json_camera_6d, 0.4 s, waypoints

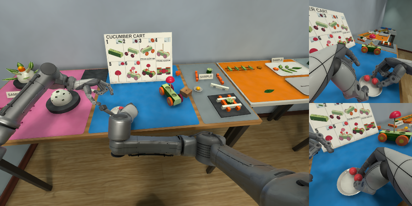R -167 51 702, -52 21 82, 64 -55 55, 10, tips 16 33 134, 16 70 135, 7 47 77, -11 44 68. L -241 -22 680, 61 75 26, -63 66 -41, 40, tips 13 -12 129, 16 -90 130, 7 -47 80, -11 -43 71. Base. Camera 556, 0 -71 -70
{"right": {"position": [-0.167, 0.051, 0.702], "rotation": [-0.567, -0.810, -0.150, 0.635, -0.546, 0.546], "gripper": 0.010, "thumb": [0.016, 0.033, 0.134], "index": [0.016, 0.070, 0.135], "middle": [0.007, 0.047, 0.077], "ring": [-0.011, 0.044, 0.068]}, "left": {"position": [-0.241, -0.022, 0.680], "rotation": [0.482, -0.089, -0.872, -0.630, 0.657, -0.415], "gripper": 0.040, "thumb": [0.013, -0.012, 0.129], "index": [0.016, -0.090, 0.130], "middle": [0.007, -0.047, 0.080], "ring": [-0.011, -0.043, 0.071]}, "base": [0.000, 0.000, 0.000]}

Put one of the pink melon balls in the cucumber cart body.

{"right": {"position": [-0.167, 0.049, 0.700], "rotation": [-0.567, -0.810, -0.150, 0.635, -0.546, 0.546], "gripper": 0.000, "thumb": [0.017, 0.039, 0.133], "index": [0.017, 0.064, 0.134], "middle": [0.007, 0.047, 0.073], "ring": [-0.011, 0.045, 0.066]}, "left": {"position": [-0.241, -0.022, 0.680], "rotation": [0.482, -0.089, -0.872, -0.630, 0.657, -0.415], "gripper": 0.040, "thumb": [0.012, -0.012, 0.129], "index": [0.016, -0.090, 0.131], "middle": [0.007, -0.047, 0.080], "ring": [-0.011, -0.044, 0.071]}, "base": [0.000, 0.000, 0.000]}
